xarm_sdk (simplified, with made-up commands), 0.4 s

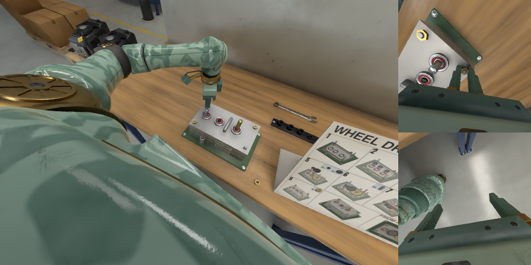R 119 -526 130, 0 -1 -100, 1 -100 1, 110. L 432 270 107, -1 1 -100, 78 62 0, 16. Base. Head 40 60. Camera 104 43 540, 38 32 -87, 64 -77 0
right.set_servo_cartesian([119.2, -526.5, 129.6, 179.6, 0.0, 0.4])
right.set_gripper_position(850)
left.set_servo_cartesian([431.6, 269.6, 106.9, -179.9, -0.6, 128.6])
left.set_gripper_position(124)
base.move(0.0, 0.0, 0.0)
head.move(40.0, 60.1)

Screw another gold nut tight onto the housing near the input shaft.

right.set_servo_cartesian([120.2, -526.7, 129.4, 179.6, 0.1, 0.4])
left.set_servo_cartesian([433.8, 268.7, 105.5, -180.0, -0.1, 105.3])
left.set_gripper_position(0)
base.move(0.0, -0.1, 0.0)
